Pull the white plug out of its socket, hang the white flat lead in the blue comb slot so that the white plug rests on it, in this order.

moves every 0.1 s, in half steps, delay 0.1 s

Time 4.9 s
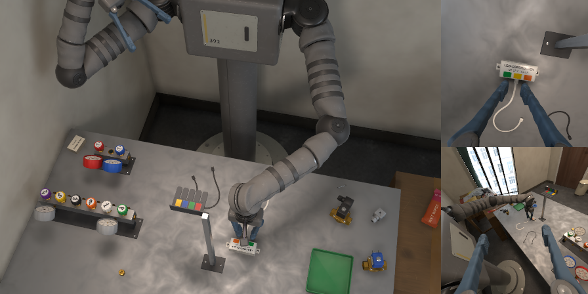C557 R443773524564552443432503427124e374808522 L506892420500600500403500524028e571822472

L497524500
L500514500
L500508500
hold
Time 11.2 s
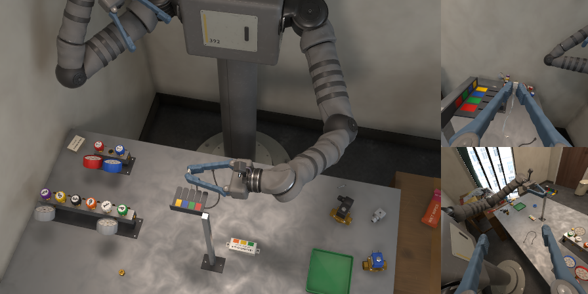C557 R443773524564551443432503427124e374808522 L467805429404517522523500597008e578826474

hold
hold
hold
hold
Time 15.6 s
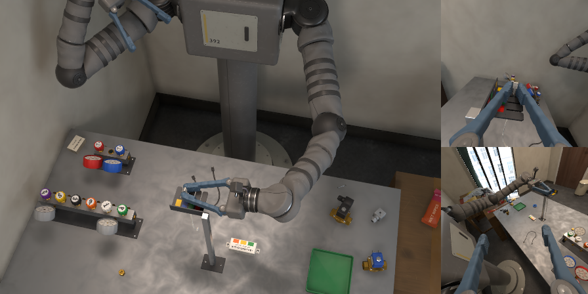C557 R443773524564551443432503427124e374808522 L465806416404518523523500597008e568819470

hold
hold
L500500500500500500518
hold
hold
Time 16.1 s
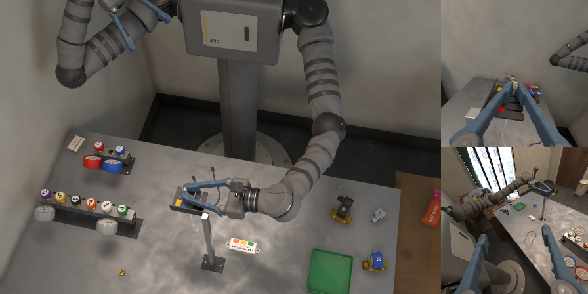C557 R443773524564551443432503427124e374808522 L465806416404518523523500597008e568819470

hold
hold
L504498499
L511492497500500497500
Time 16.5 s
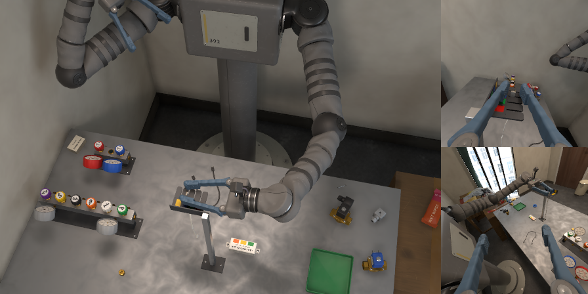C557 R443773524564551443432503427124e374808522 L465806416404518523523500597026e568819470

L526482495499500493500
L543470495496500487500
L562458502495500480500
L576448513492500472540
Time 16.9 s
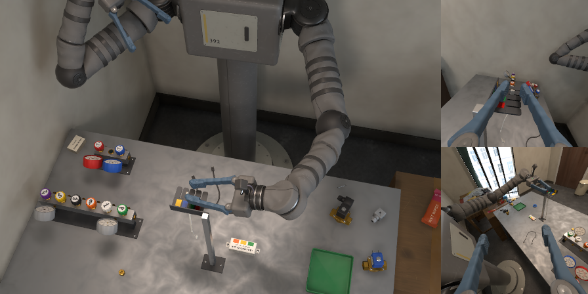C557 R443773524564551443432503427124e374808522 L471803415405523522523500597026e571815470

L579448525492500466540
L573454533492500466540
L560464534494502470540
L549474531494502473540
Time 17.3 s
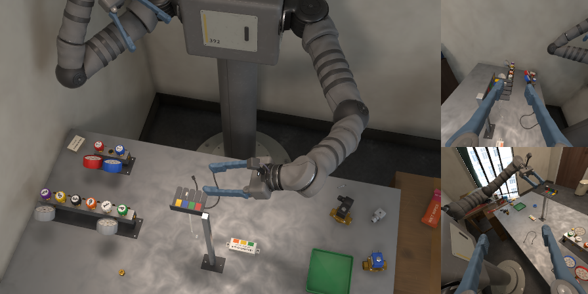C557 R443773524564551443432503427124e374808522 L484794420412542520522500597063e581803470

L536480526495502477540
L526486522496500482540
L519490517499500487540
L514494512499500490520
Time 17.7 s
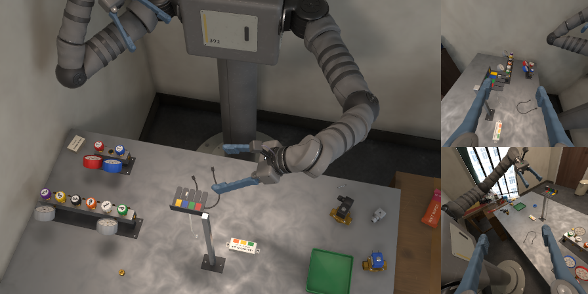C557 R443773524564551443432503427124e374808522 L491790424418554519523500597106e587795471

L508496506
L504498504
hold
hold
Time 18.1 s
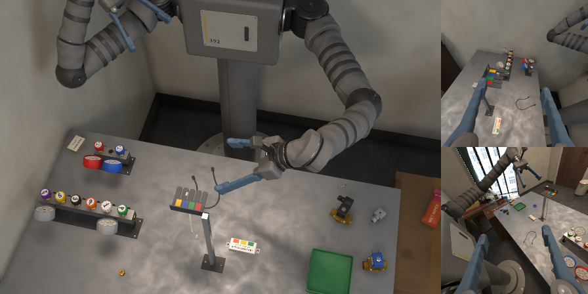C557 R443773524564551443432503427124e374808522 L492790426420557519523500597124e589793471

hold
hold
hold
hold
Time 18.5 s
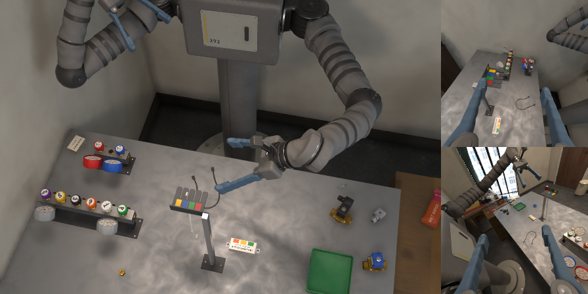C557 R443773524564551443432503427124e374808522 L492789426420557519523500597124e589793471

hold
hold
hold
hold
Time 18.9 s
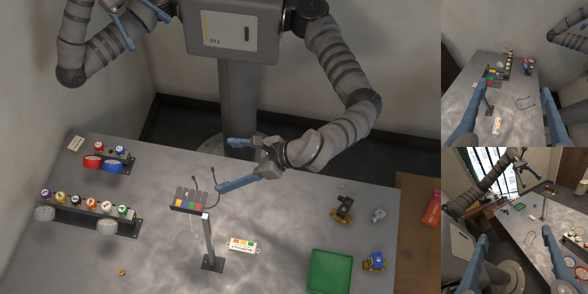C557 R443773524564551443432503427124e374808522 L492789426420557519523500597124e589793472

done
